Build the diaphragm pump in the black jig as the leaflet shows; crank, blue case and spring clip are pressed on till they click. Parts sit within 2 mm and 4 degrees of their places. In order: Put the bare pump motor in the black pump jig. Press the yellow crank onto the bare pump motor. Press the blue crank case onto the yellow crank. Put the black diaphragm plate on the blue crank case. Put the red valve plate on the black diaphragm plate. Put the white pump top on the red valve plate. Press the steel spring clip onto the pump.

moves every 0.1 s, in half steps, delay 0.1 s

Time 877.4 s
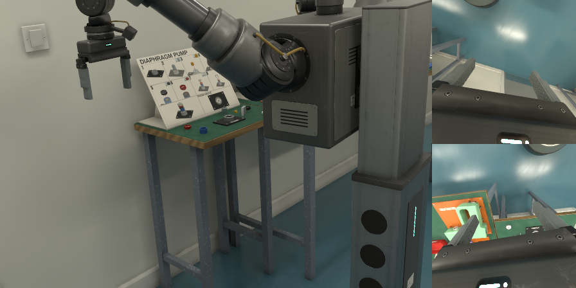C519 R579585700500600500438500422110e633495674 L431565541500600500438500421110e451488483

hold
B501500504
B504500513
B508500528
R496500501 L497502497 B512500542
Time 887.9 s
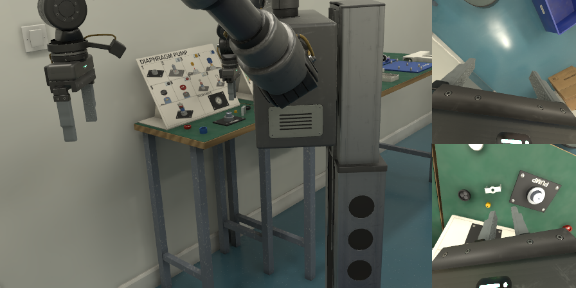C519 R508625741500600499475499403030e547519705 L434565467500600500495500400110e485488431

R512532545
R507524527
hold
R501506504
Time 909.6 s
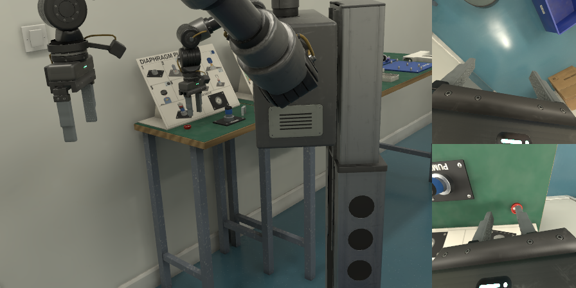C519 R468628706501600500443501418045e522530708 L434566467500600500495500400110e485488431

R474512491
hold
hold
hold
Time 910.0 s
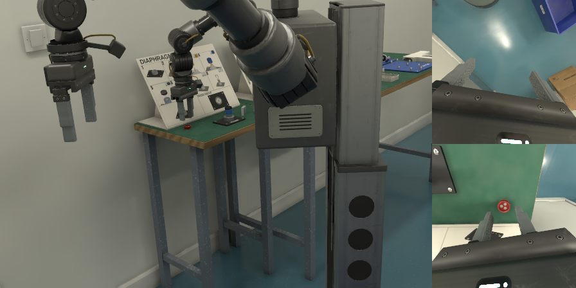C519 R462631704500600500446500416045e514528705 L434565467500600500495500400110e485488431

hold
R500516500
R500532500
R502542501
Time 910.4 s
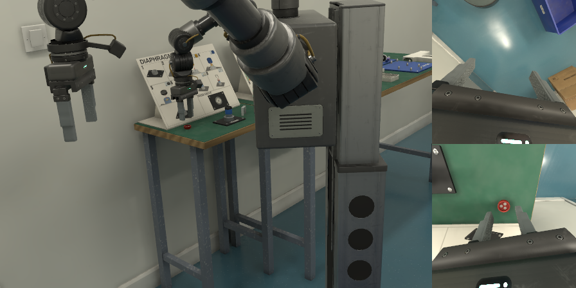C519 R462631704500600500446500416045e514528705 L434565467500600500495500400110e485488431

R499538502
R500528500
R500518500
R501508498
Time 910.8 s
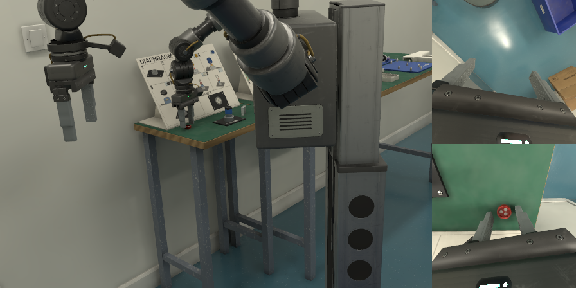C519 R462639704500600500446500416045e511531705 L434565467500600500495500400110e485488431

hold
hold
R500500500500500500460
R500500500500500500460
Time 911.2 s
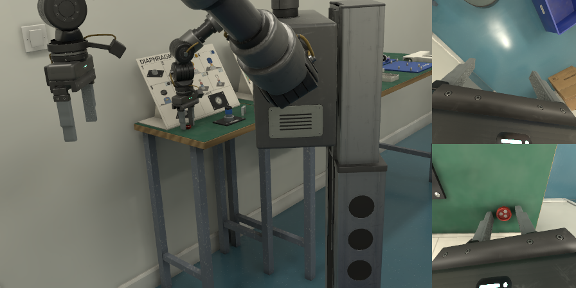C519 R462640704500600500446500416045e511532705 L434565467500600500495500400110e485488431

R500500500500500500460
R500500500500500500462
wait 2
R502498501
R508484502500506500500
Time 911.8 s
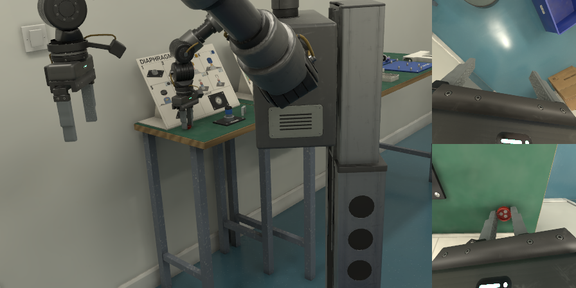C519 R462640704500600500446500416027e511532705 L434565467500600500495500400110e485488431

R519468507500514500500
R543452518500522500500
R565448526500526500500e601536526
R562460523500522500500e593558524
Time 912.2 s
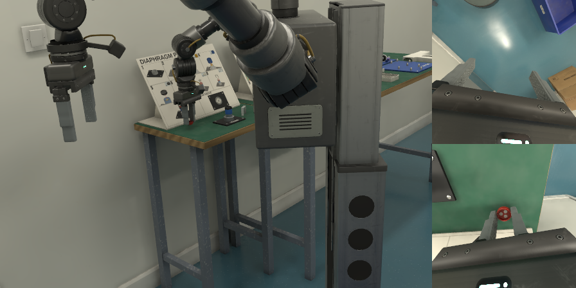C519 R466634705500600500440500420027e518532707 L434566467500600500495500400110e485488431

R545478517501514498500
R533488515501510496500e540546507
R524492511501508498500e532544505 Le501504502
R519490505500506500500e519492499
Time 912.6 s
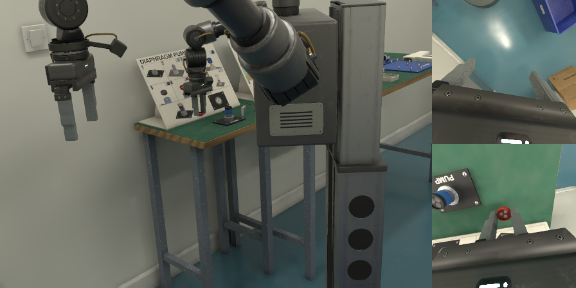C519 R475629709500600500431500427027e533542711 L434565467500600500495500400110e485488431

R523488506500506500500e508422492
R530486510501508498500e507406490
R530486510500508500500
R549480520500514500500
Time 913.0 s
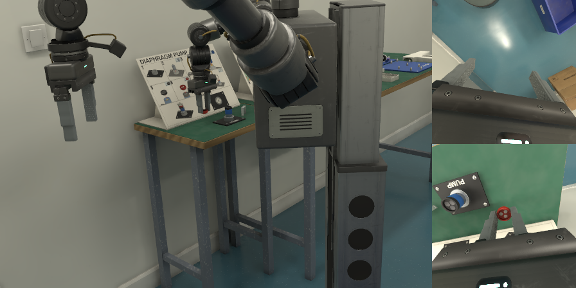C519 R480627711500600500428500431027e536534710 L434565467500600500495500400110e485488431

R580476533500522500500
R594474536500530500500
R590478533500530500500
R568486523500528500500
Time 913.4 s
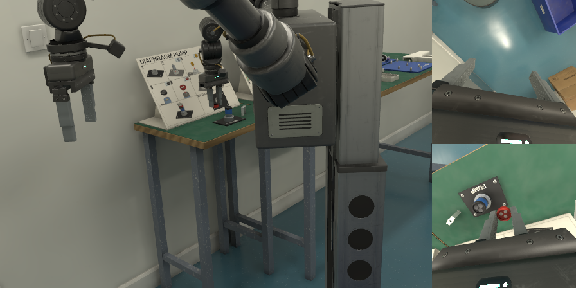C519 R492623716500600500419500441027e544521706 L434565467500600500495500400110e485488431

R545494517500522500500
R523500508498514499500
hold
hold
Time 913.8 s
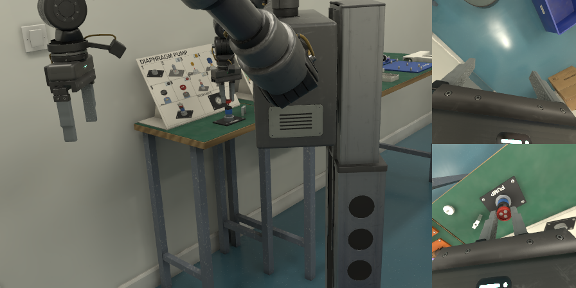C519 R502621720500600500411500454027e551515704 L434565467500600500495500400110e485488431

hold
R500508500502498501500
R498518499
R498522499500498500500
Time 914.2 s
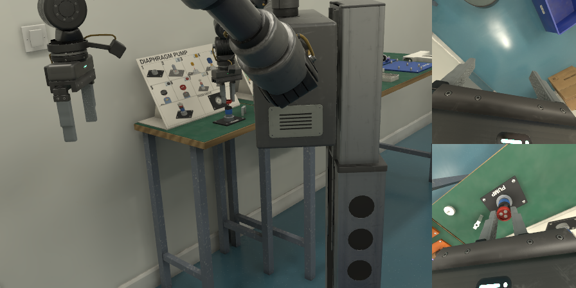C519 R503622720500600500411500454027e551515704 L434565467500600500495500400110e485488431

R500518500
R502512501
R500510500
R500506500
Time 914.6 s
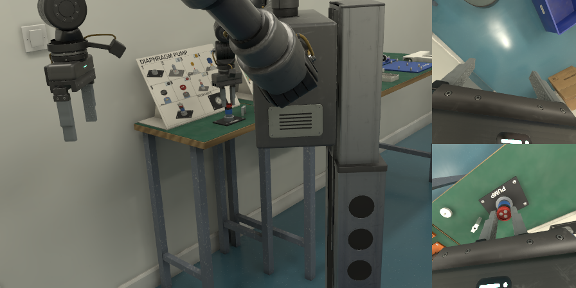C519 R503625720500600500412500453027e550518705 L434565467500600500495500400110e485488431

R500506500500500500517
hold
hold
hold
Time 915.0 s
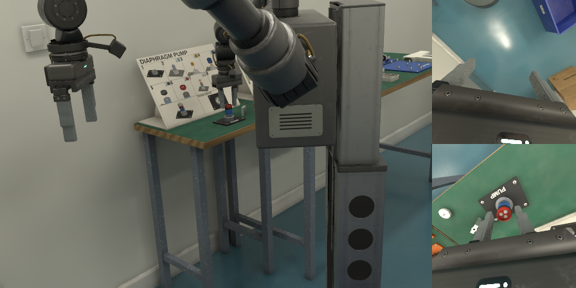C519 R503626720500600500412500453044e550518705 L434565467500600500495500400110e485488431

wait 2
R502482501500494500500
R509466505500488500500
R537462516500482500500
R569472529500478500500
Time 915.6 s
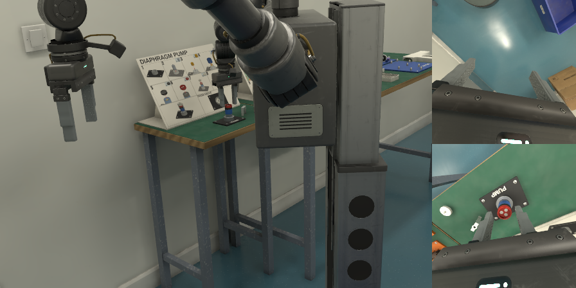C519 R503623720500600500413500450044e550516704 L434565467500600500495500400110e485488431

R594494543500476500500
R601512547500476500500
R603528547500478500500
R599534546500478500500
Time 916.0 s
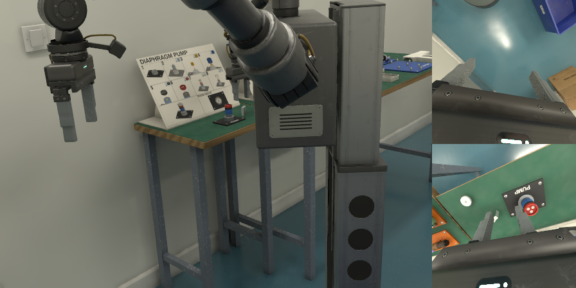C519 R518621727500600500422500438044e557510700 L434565467500600500495500400110e485488431

R590536542500478500500
R573534535502476501500
R551528525502480499500
R533520515501484498500
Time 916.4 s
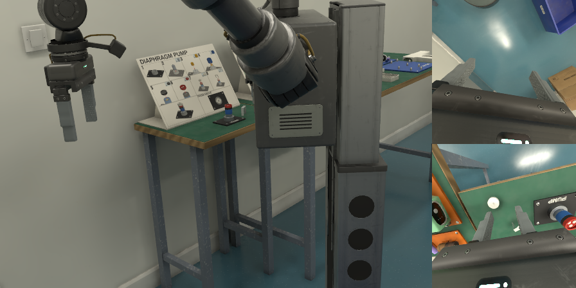C519 R536628735500600499432499426044e562512700 L434565467500600500495500400110e485488431

R515510506500490500500
R506504502
hold
hold
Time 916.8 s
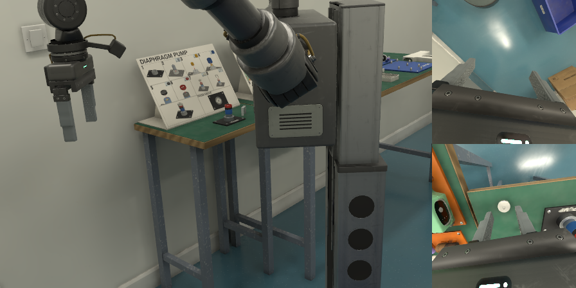C519 R540631737500600500438500421044e562513700 L434565467500600500495500400110e485488431

hold
R498516501
R498532501
R500540500
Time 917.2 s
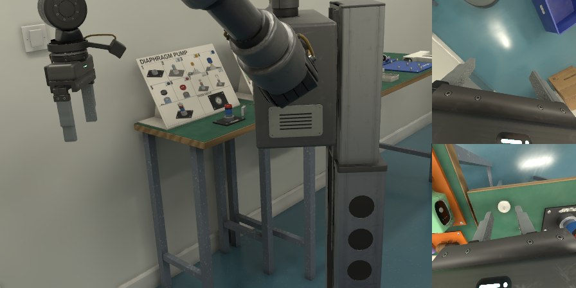C519 R540631737500600500438500421044e562513701 L434565467500600500495500400110e485488431

R502536501
R502528501
R500520500
hold
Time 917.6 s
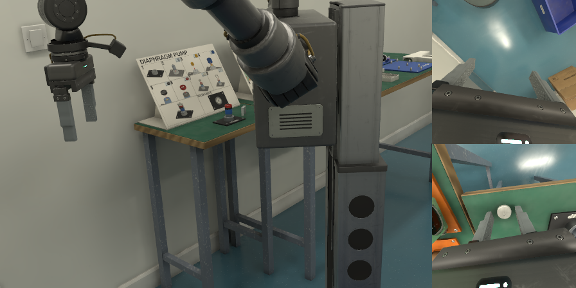C519 R540639737500600500438500421044e561519703 L434565467500600500495500400110e485488431

hold
R500500500
R500500500500500500460
R500500500500500500460
R500500500500500500460
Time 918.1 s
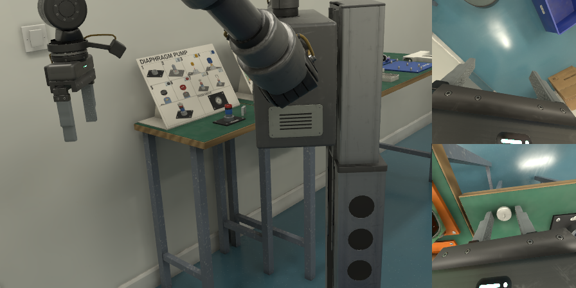C519 R540640737500600500438500421044e560520703 L434565467500600500495500400110e485488431

R501500498500500500460
R501500498500500500472
hold
R496490499
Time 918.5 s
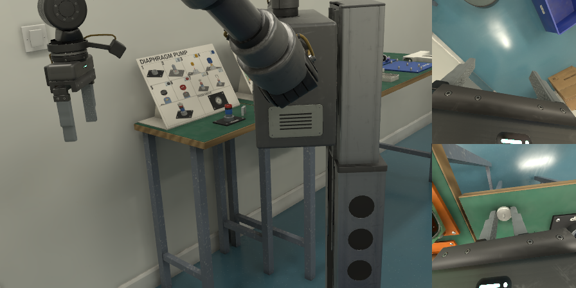C519 R540640737500600500438500421027e560520703 L434565467500600500495500400110e485488431

R487476494
R469458485
R447446475
R427440465
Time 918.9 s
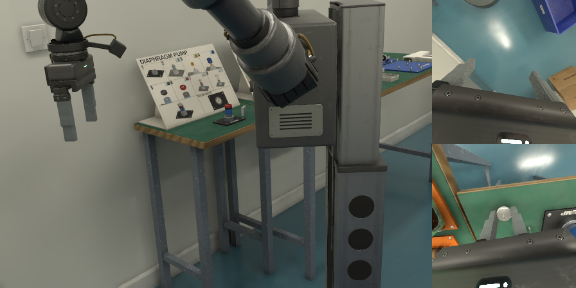C519 R536635735500600500438500421027e561517702 L434565467500600500495500400110e485488431

R412440459
R407444455
R403450454e467482499
R407458455
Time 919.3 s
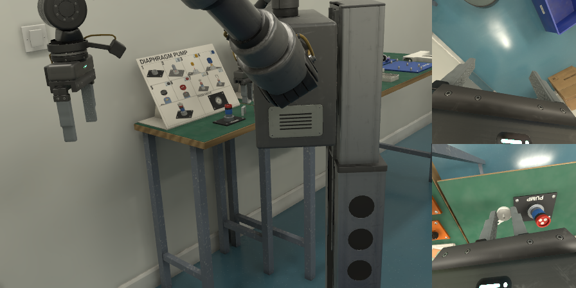C519 R520623728500600500438500421027e558511701 L434565467500600500495500400110e485488431

R414470459
R434484469
R456500479
R476506489
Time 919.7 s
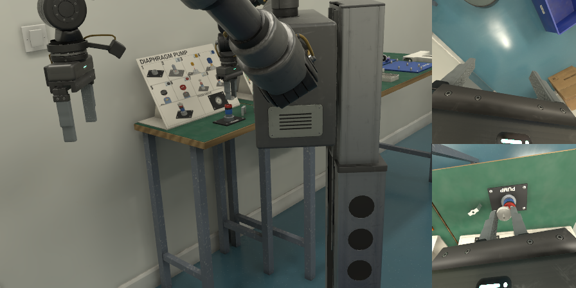C519 R505618721500600500438500421027e552510702 L434565467500600500495500400110e485488431

R491506495
hold
hold
hold
R500508500
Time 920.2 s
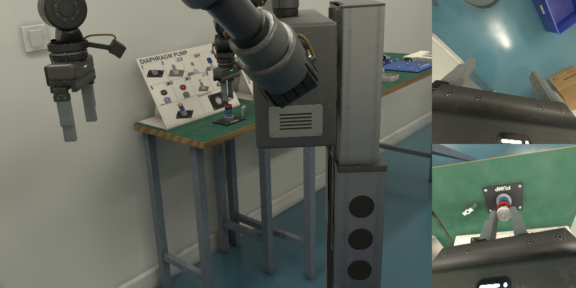C519 R503619720500600500438500421027e550512703 L434565467500600500495500400110e485488431

R500518500
R500522500
R500518500
R499512502
